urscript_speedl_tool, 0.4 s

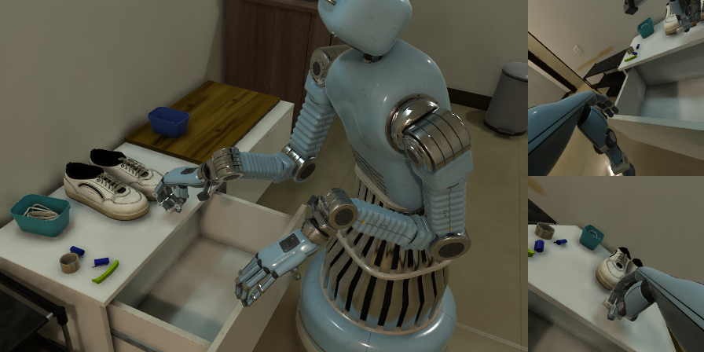R -197 809 1017, 0 100 0, -89 0 46, 10, tips 16 74 126, 25 101 128, 7 100 128, -11 97 123, -27 98 106. L 65 812 751, 13 99 5, 93 -14 35, 108, tips 16 -23 126, 25 -155 127, 6 -155 127, -11 -156 122, -28 -156 103. Camera 1296, 4 56 83, 100 -6 0

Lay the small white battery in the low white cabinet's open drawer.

speedl(in_tool([0.008, -0.025, 0.000, 0.00, 0.00, -0.11]), a=5) # right
rq_move(255) # right
set_thumb([0.000, 0.000, 0.000]) # right
set_index([0.000, 0.000, 0.000]) # right
set_middle([0.000, 0.000, 0.000]) # right
set_ring([0.000, 0.000, 0.000]) # right
set_little([0.000, 0.000, 0.000]) # right
speedl(in_tool([0.000, 0.000, 0.000, 0.00, 0.00, 0.00]), a=5) # left
rq_move(0) # left
set_thumb([0.000, 0.000, 0.000]) # left
set_index([0.000, 0.000, 0.000]) # left
set_middle([0.000, 0.000, 0.000]) # left
set_ring([0.000, 0.000, 0.000]) # left
set_little([0.000, 0.000, 0.000]) # left
